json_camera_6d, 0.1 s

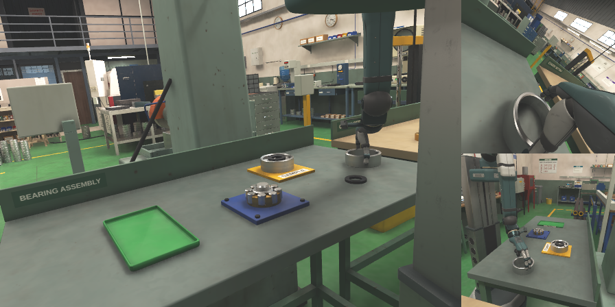R 443 3 1054, 13 92 38, 23 -40 89, 96, tips 15 -22 117, 21 114 119, 4 115 120. Base. Camera 318, -9 -97 -23
{"arm": {"position": [0.443, 0.003, 1.054], "rotation": [-0.964, 0.031, 0.262, 0.229, -0.401, 0.887], "gripper": 0.096, "thumb": [0.015, -0.022, 0.117], "index": [0.021, 0.114, 0.119], "middle": [0.004, 0.115, 0.120]}, "base": [0.000, 0.000, 0.000]}

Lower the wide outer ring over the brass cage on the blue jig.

{"arm": {"position": [0.444, 0.011, 1.056], "rotation": [-0.965, 0.030, 0.261, 0.228, -0.402, 0.887], "gripper": 0.096, "thumb": [0.015, -0.023, 0.117], "index": [0.021, 0.115, 0.119], "middle": [0.004, 0.116, 0.120]}, "base": [0.000, 0.000, 0.000]}
